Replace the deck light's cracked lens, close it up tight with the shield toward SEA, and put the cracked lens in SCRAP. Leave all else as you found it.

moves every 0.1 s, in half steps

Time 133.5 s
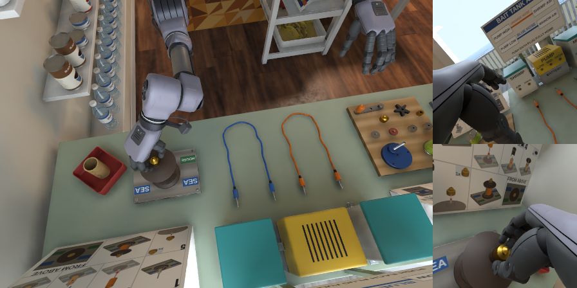C565 R449647303500600501438501422030t515524624i522569625m505569625r489540566l473538559e462606402 L589617362498592461481538590096t515512623i526395624m505394625r484394622l460398603e563604477

R500500500498388499500
R499498502498388499500
R499498502498388499500
R499498502499386497500
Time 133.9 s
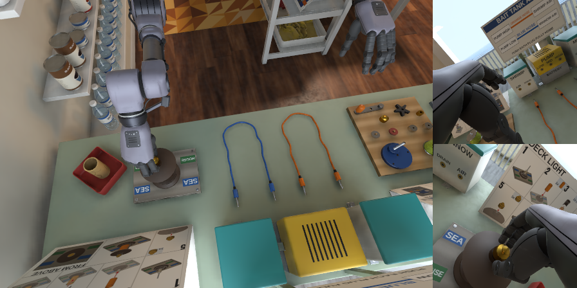C565 R449647303498600501516501401030t515524624i522569625m505569625r489540566l473538560e445608407 L588617362498592461481538590096t515512623i526395624m505394625r484394622l460398603e563604477

R500498500499388497500
R498498499499386497500
R498498499500388496500
R498498499502386497500
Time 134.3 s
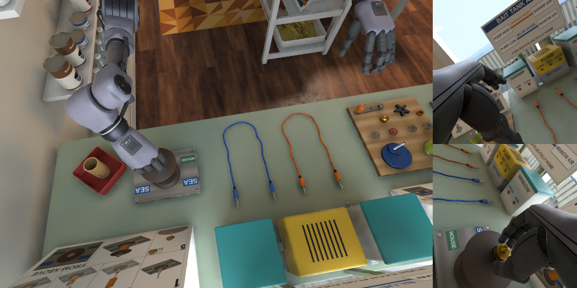C565 R449647303498600500584501446030t515524624i522569625m505569625r489540566l473538560e428601397 L588617362498592461481538590096t515512623i526395624m505394625r484394622l460398603e562604477

R498496499501388498500
R498496499502386497500t500502500i500497500m500498500
R498498499502390497500t500504500i500495500m500496500
R501498498501386498500
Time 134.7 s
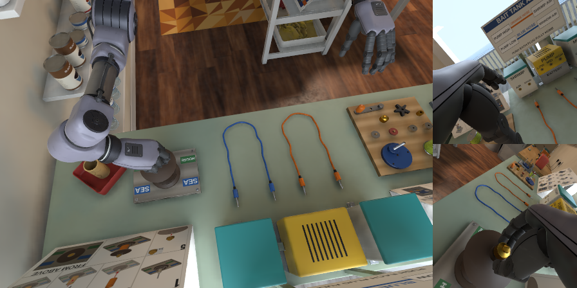C565 R448647303500600499597500526025t515527624i522567626m505566625r489540566l473538560e433591375 L589617362498592460481538590096t515512623i526395624m505394625r484394622l460398603e562604477

R501498498502388501500t500503501i500500499m500496501
R503496499502410501500t500503501i500500499m500501501
R502494501503454502500t500504500i500501500m500501500
R498498503503512502500t500506500i500501501
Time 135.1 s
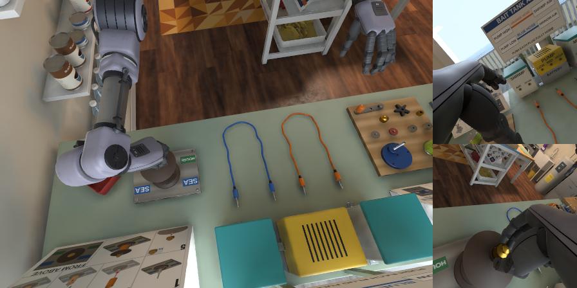C565 R449646303500600500573500568022t515530625i522568625m505567625r489540566l473538560e445578359 L589617362498592460481538590096t515512623i526395624m505394625r484394622l460398603e562604477

R499502502502568501500t500504499i500501500m500497499
R501502503500600500500t501509497i500497499m500494498r500500498l500500498
R502500504500612500500t502512495i499493498m500491497r500500497
R502500504499612497500t502513496r500500497l500500497
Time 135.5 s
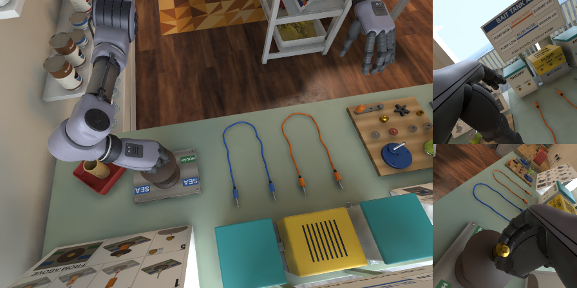C565 R448647303498600500600502504018t514533624i522567625m505564625r489540564l473538558e433591375 L588617362498592461481538590096t515512623i526395624m505394625r484394622l460398603e563604477

R503500502499612497500m500494498r500500497
R503500502499616497500r500500497l500500498
R504500500498612496500m500496499r500500497l500500498
R504500500497612498500r500500497l500500498
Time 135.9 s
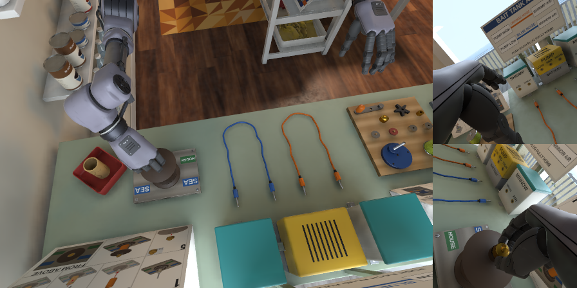C565 R448647303499600501569501428017t514533624i522566625m505563625r489540560l473538555e428601397 L588617362498592461481538590096t515512623i526395624m505394625r484394622l460398603e563604477

R506500499498614499500
R506500499498612499500r500501498l500501498
R507500497497612501500
R505500496499616502500
